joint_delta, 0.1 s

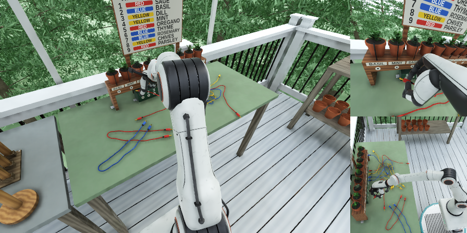R joints 19 29 90 28 21 -12, 804 -158 143, 26 31 -91, 85 -52 6, 0, tips 25 53 154, 26 79 156, 9 64 90, -15 61 80, -31 59 72. Torso joints 471. Base. Head -33 44. Camera 11 111 721, 61 -39 -69, -54 -84 0

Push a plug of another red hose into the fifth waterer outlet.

R503483496303482747501t503517491i503484491m500500501r500500500l501499501 B500500500
